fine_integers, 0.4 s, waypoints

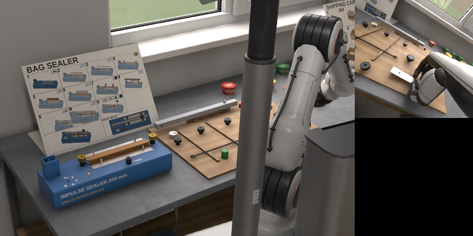R 482 -370 19, 1 15 -99, 99 11 3, 7, tips 24 45 155, 25 84 157, 9 62 99, -14 58 88, -30 57 79. Base. Camera -729 631 887, 80 -39 -47, -43 -90 1
48193,-36968,1884,-20307,-22673,-1888,658,2442,4512,15452,2532,8429,15680,892,6170,9869,-1388,5821,8772,-3034,5695,7945,0,0,0

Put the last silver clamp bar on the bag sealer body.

48256,-36947,4085,-20311,-22666,-1895,0,2460,5160,15215,2624,7952,15468,894,6253,9258,-1431,5961,8170,-2953,5793,7472,10,0,3
